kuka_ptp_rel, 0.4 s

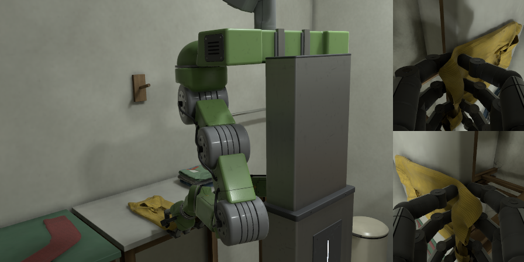R joints -74 -32 23 108 106 93 44, 337 55 5, 76 12 -64, -64 -1 -77, 9, tips 19 -7 142, 18 19 149, -18 9 142, -18 -9 143. L joints -23 -58 11 131 -8 -42 -140, 333 145 9, 76 -12 -63, 64 0 77, 0, tips 19 5 141, 18 -11 146, -18 -8 143, -18 9 143. Torso joints 679. Base. Camera -649 823 579, 76 -62 -20, -64 -77 -4

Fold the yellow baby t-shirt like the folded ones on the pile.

R: PTP_REL {A1 0.23, A2 -0.04, A3 0.35, A4 0.32, A5 0.07, A6 0.43, A7 -0.81}
R: GRIP(0.0)
R: SET_thumb({thumb_x 0.0, thumb_y 0.5, thumb_z 0.9})
R: SET_index({index_x 0.0, index_y 0.0, index_z 1.6})
R: SET_middle({middle_x 0.0, middle_y -1.2, middle_z -0.6})
R: SET_ring({ring_x 0.0, ring_y 1.5, ring_z -0.7})
L: PTP_REL {A1 0.13, A2 -0.09, A3 0.42, A4 0.29, A5 0.69, A6 -0.76, A7 -0.36}
L: GRIP(0.0)
L: SET_thumb({thumb_x 0.1, thumb_y -1.6, thumb_z 0.0})
L: SET_index({index_x 0.0, index_y -0.5, index_z 2.1})
L: SET_middle({middle_x 0.0, middle_y 0.6, middle_z 0.1})
SET_base({forward -0.5, left -0.1, turn_left 0.01})
